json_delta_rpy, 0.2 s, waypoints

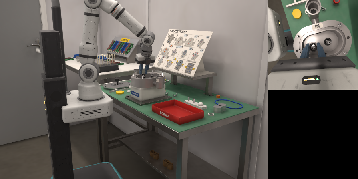R 389 -40 180, 1 34 -94, 100 -3 0, 25. Base. Camera -307 -1525 529, 38 89 -27, 92 -40 -2

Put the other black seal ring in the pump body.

{"arm": {"position": {"x": 0.4, "y": 0.4, "z": -3.2}, "grip": 0.22}, "base": {"forward": 0.2, "left": 0.0, "turn_left": 0.0}}
